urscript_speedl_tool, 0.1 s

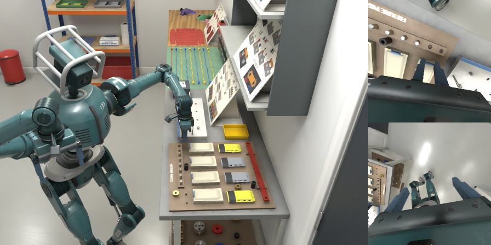R -366 692 760, 1 100 0, -80 1 -60, 110. L 10 997 1333, 0 100 1, -17 0 98, 23. Base. Camera 1094, 1 56 83, 100 -1 0

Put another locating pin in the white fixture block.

speedl(in_tool([0.000, 0.000, 0.000, 0.00, 0.00, 0.00]), a=5) # right
rq_move(0) # right
speedl(in_tool([0.077, -0.111, 0.084, -0.04, -0.02, -0.07]), a=5) # left
rq_move(202) # left
set_base([0.000, 0.000, 0.00])
